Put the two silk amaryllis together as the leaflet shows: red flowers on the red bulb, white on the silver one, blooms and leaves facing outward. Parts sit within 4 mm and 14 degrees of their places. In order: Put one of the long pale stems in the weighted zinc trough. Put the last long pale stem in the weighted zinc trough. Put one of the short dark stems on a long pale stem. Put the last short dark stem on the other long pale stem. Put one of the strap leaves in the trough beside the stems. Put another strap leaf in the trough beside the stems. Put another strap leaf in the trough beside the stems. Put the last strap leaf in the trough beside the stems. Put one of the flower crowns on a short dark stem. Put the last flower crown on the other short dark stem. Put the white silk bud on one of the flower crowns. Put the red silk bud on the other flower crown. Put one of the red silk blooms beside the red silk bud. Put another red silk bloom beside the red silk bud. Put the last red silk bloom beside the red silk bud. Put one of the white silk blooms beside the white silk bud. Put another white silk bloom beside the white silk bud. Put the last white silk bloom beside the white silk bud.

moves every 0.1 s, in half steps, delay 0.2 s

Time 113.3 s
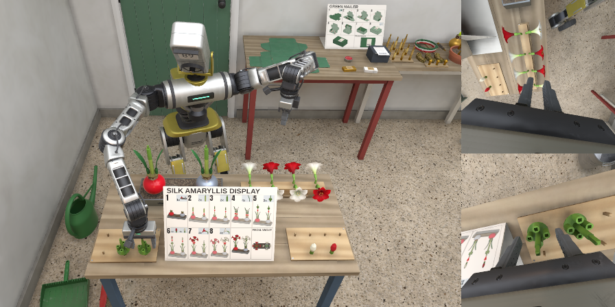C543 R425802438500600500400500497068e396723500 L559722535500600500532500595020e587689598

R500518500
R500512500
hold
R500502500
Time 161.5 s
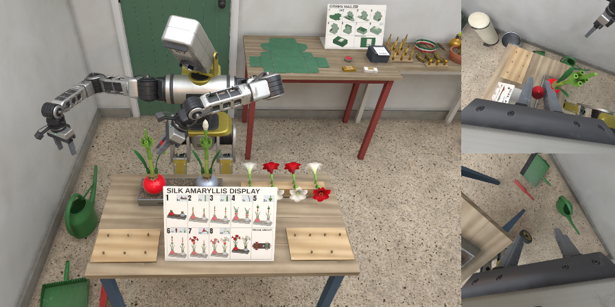C543 R328769539500600500409500542064e350725607 L441714485440579490484500599020e539669521

R500470500e501460502 L500470500e499460498
R501486502e501476502 L500484500e499476498
hold
hold
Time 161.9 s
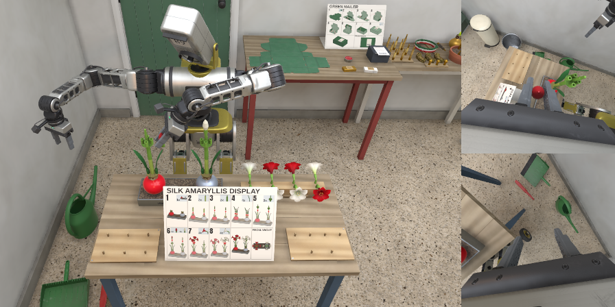C543 R328764539500600500409500542064e350717607 L441709485440579490484500599020e539661520

hold
L500498500
hold
B493500507
B480500521
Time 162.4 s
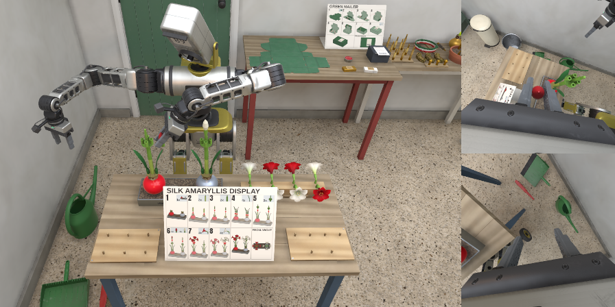C543 R328764539500600500409500542064e351718607 L441709485440579490484500599020e539661520

R500498500 L502498503 B464499536
B455498545
R501498502 L502498503 B456498544
B467499533
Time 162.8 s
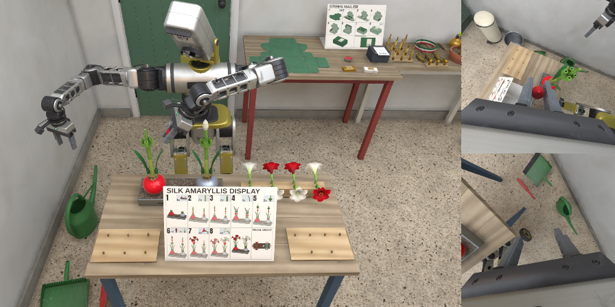C543 R333764539500600500405500532064e349718609 L452709497441579484474500597020e545661540

B485500516
R499502498 L497502495
hold
hold
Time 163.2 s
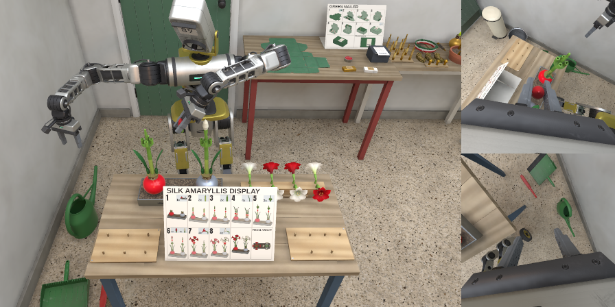C543 R335764539500600500404500528064e347718610 L455709502442579481469500595020e547661553

hold
hold
hold
hold
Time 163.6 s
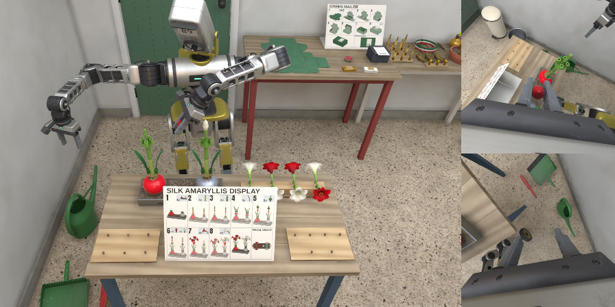C543 R335764539500600500404500528064e347718610 L455709502442579481470500595020e547661552

hold
L483498507500506500500
L463498516500512500500
L433496528500518500500
L412494535500522500500
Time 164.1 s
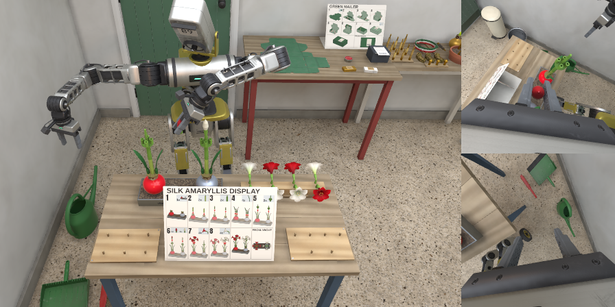C543 R335764539500600500404500528064e347718610 L452709504441579484474500596020e545662551

L402496538500524500500
L407498538500522500500
L428504531500520500500e438510491
L452506520501514502500
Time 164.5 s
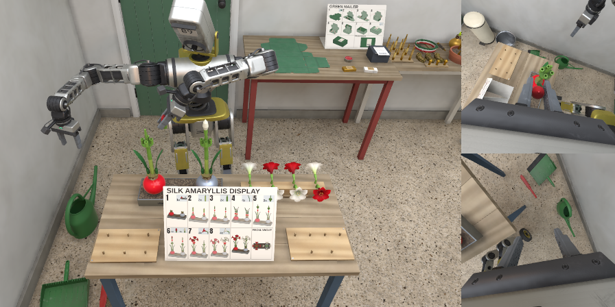C543 R335764539500600500404500528064e347718610 L432708511440580494490500599020e530664547

L475504509501508502500
L493502504
hold
hold
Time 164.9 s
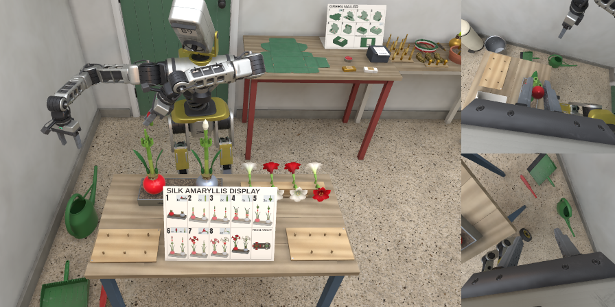C543 R335764539500600500404500528064e347718610 L426709514439579499497500600020e524666546

hold
hold
L486500499
L474502498
L470508500498500501500
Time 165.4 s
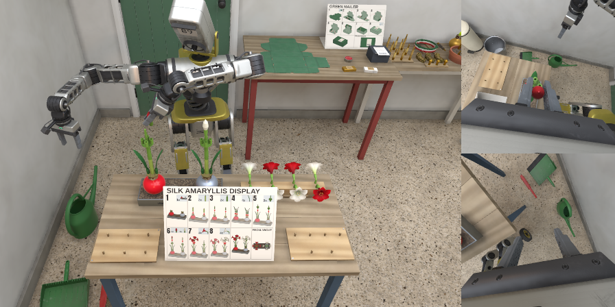C543 R335764539500600500404500528064e347718610 L426709514439579499497500600020e523666546

L475514500
L484520500
L493524499
L499526498
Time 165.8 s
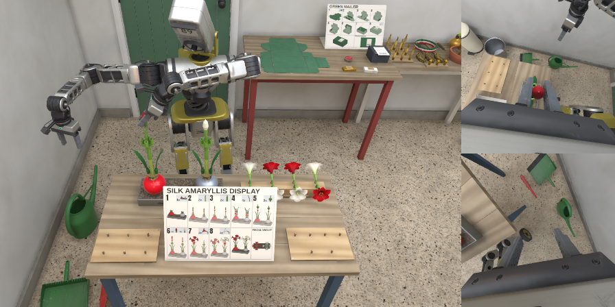C543 R335764539500600500404500528064e347718610 L420712514439579498497500600020e519668546

L502524499
L503528501
L501534502
hold
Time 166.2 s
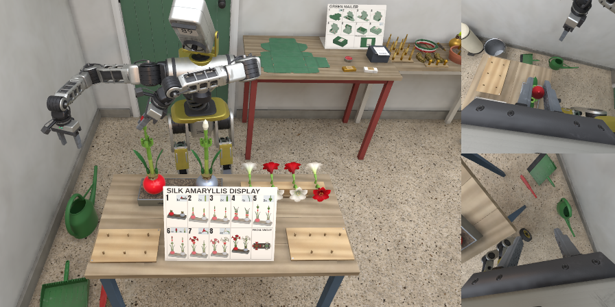C543 R335764539500600500404500528064e347717610 L420714514438578497497501600020e519669545

hold
L499534503
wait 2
L499524503
L499514503
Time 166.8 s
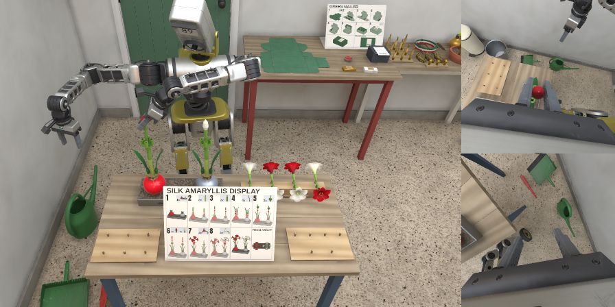C543 R335764540500600500404500528064e347718610 L420714513437578496496502600020e520669545

L497506502
L498498501
hold
hold
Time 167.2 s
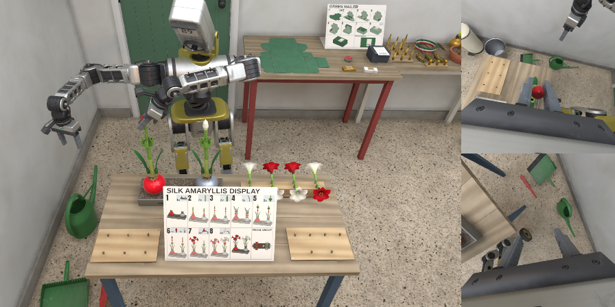C543 R335764539500600500404500528064e347718610 L419714514438579498497501600020e519669545

hold
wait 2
L500502500
L500506500
L500508500
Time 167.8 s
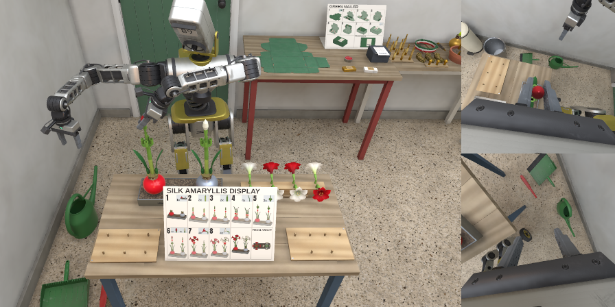C543 R335764539500600500404500528064e347718610 L420713514439579498497500600020e519669545

L501508502
hold
L500508500
hold
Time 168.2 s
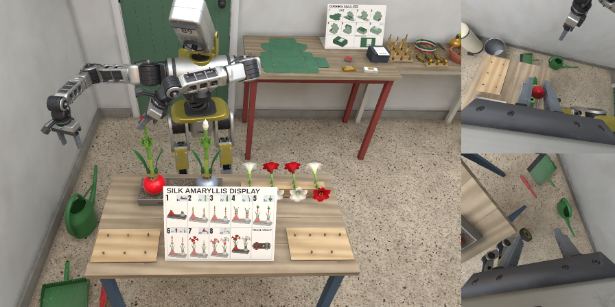C543 R335764539500600500404500528064e347717610 L420714514438579498497501600020e519669545

hold
L501508502
hold
L499506498
hold
L497508499
L497508502
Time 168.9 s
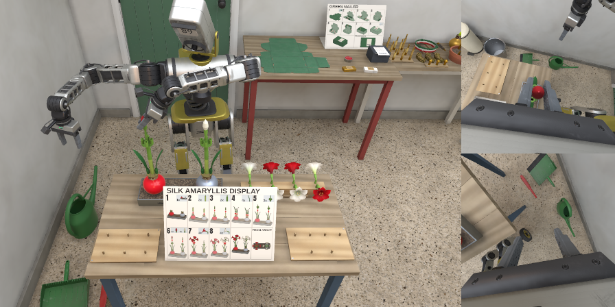C543 R335764539500600500404500528064e347718610 L419714513438579498497501600020e519669545

L497506504
L500506504
hold
L502508503
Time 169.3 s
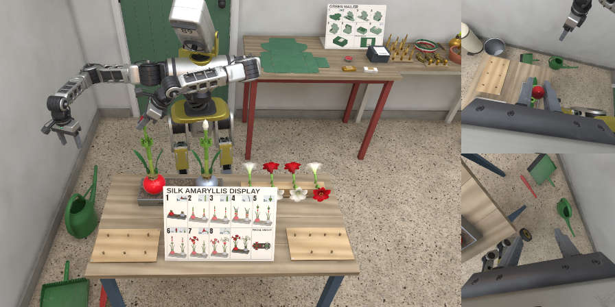C543 R335764539500600500404500528064e347718610 L419714514438579498497501600020e519669545

L504506503
L504506500
L503508496
L503506496
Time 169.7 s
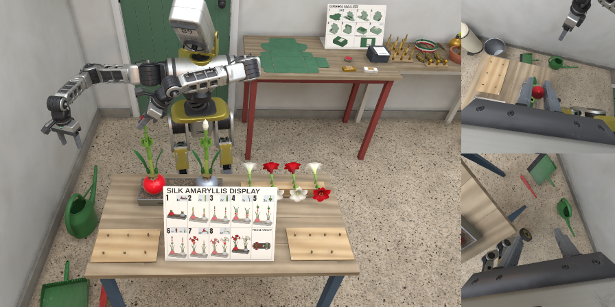C543 R335764539500600500404500528064e347718610 L420714514438579498497501600020e519669545

L503506496
L501508497
L499508498
L497506499
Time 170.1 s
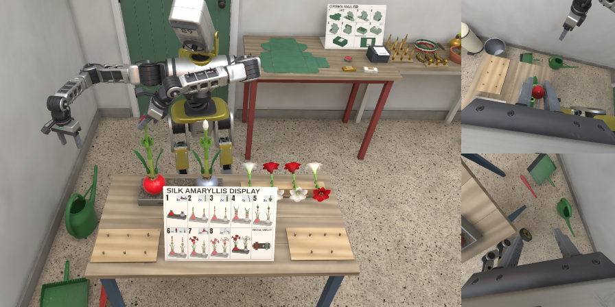C543 R335764539500600500404500528064e347718610 L420714513438579498497500600020e520669545

hold
L497508499
L497506499
L496506500
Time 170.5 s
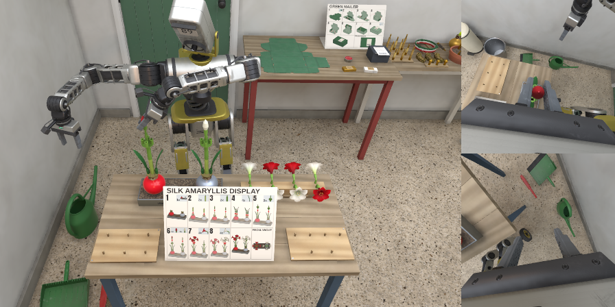C543 R335764539500600500404500528064e347718610 L420714513438579498497501600020e519670545

hold
L497508502
hold
L499506503
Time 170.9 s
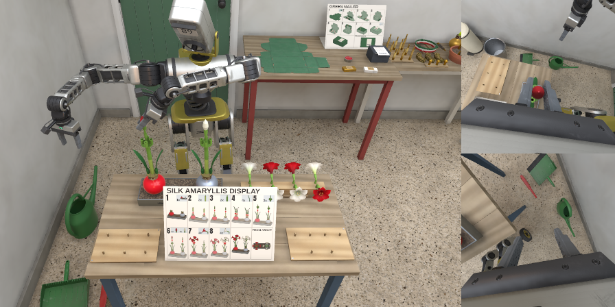C543 R335764539500600500404500528064e347718610 L419714513438579498497500600020e518670545

L498506505
hold
hold
L501508502
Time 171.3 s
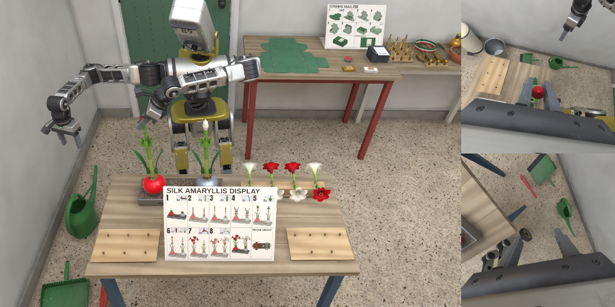C543 R335764539500600500404500528064e347718610 L419714514438579498497500600020e518670545

L502506503
L504506503
hold
L503508501
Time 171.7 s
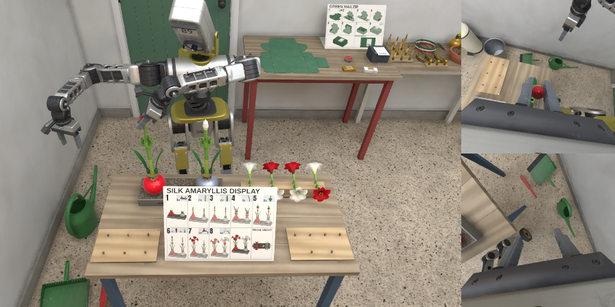C543 R335764539500600500404500528064e347718610 L419714514438579498497500600020e519669545

hold
L503506501
L504506500
hold
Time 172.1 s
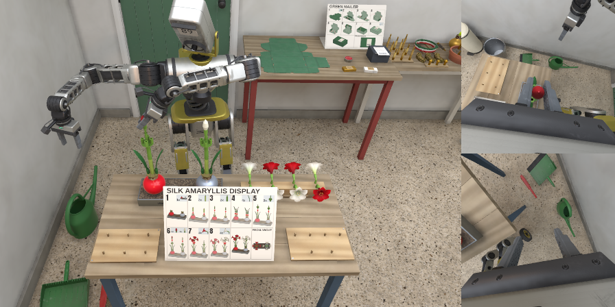C543 R335764539500600500404500528064e347718610 L420714514438579498497501600020e519669545

L503508498
L501508497
L501506497
L501506497
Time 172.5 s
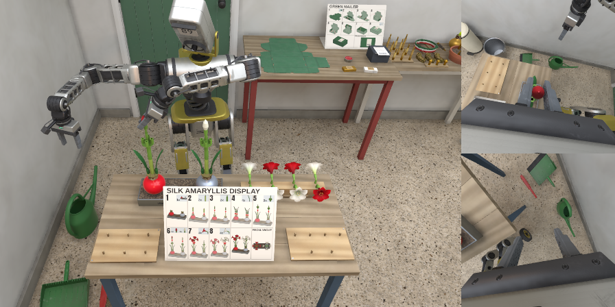C543 R335764539500600500404500528064e347718610 L420714514438579498497501600020e520669545

L501508497
L499508498
L499506498
hold
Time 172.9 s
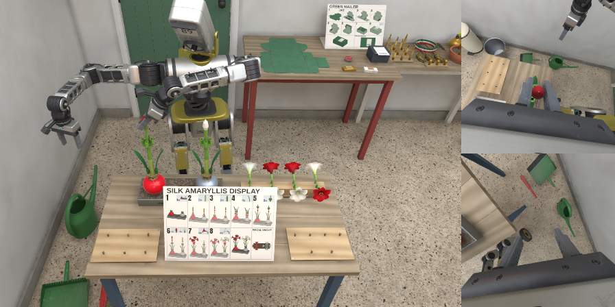C543 R335764539500600500404500528064e347718610 L420714514438579498497500600020e520670545

L499508498
L499506498
L497506499
L496508497
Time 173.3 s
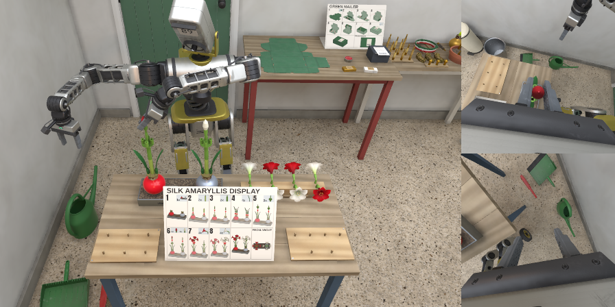C543 R335764539500600500404500528064e347718610 L420714513438579498497500600020e519670545

hold
L497506499
hold
L497506502
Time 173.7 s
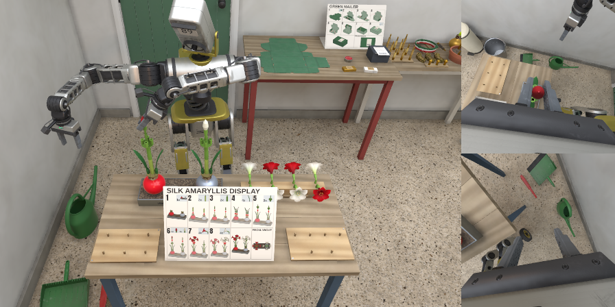C543 R335764539500600500404500528064e347718610 L420714513438579498497500600020e519670545

L497506502
hold
L496506500
L497506502
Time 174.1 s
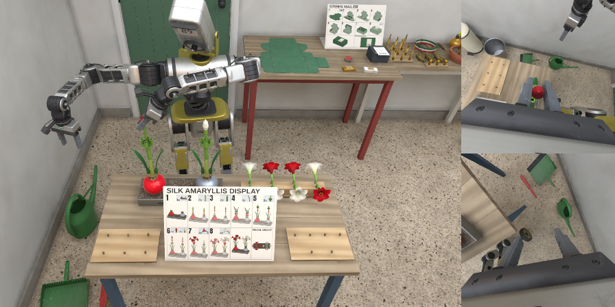C543 R335764539500600500404500528064e347718610 L419714513438579498497500600020e518670545

L497508504
L500506504
hold
L498508501
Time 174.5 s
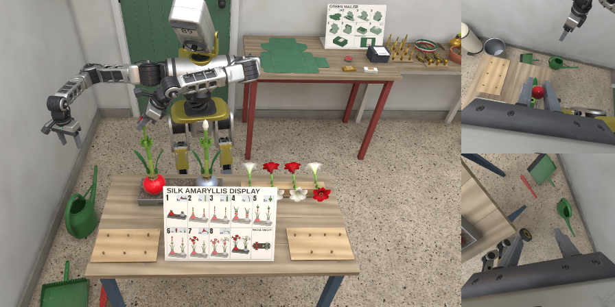C543 R335764539500600500404500528064e347718610 L419714514438579498497500600020e518670545

L499506503
hold
L499506503
L499508503
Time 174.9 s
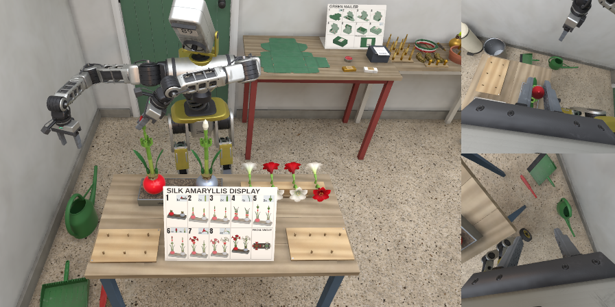C543 R335764539500600500404500528064e347718610 L419714514438579498497500600020e518670545

L502506503
hold
L502508503
L502508503
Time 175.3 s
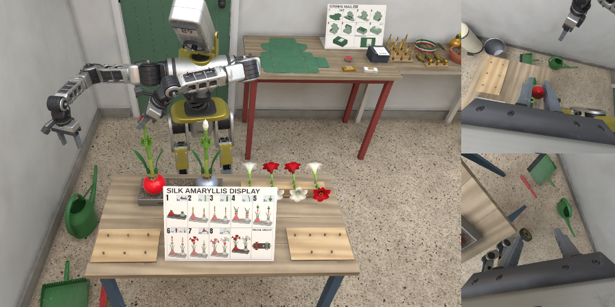C543 R335764539500600500404500528064e347718610 L419714514438579498497501600020e519670545

L503506501
L504506500
hold
L503508501
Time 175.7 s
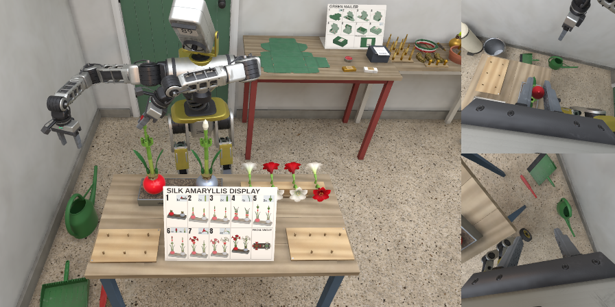C543 R335764539500600500404500528064e347718610 L419714515438579498497501600020e519669545

L502508499
L503506498
L503506498
hold
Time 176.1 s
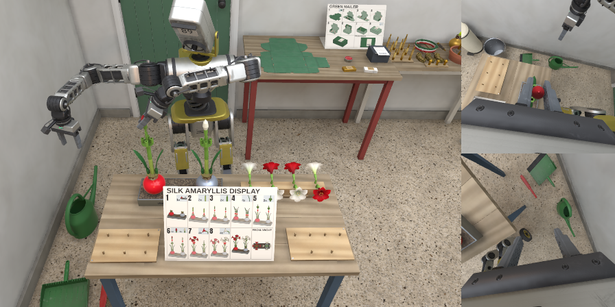C543 R335764539500600500404500528064e347718610 L420714515438579498497501600020e520669545

L503508501
L503508498
hold
L502506499501500497500
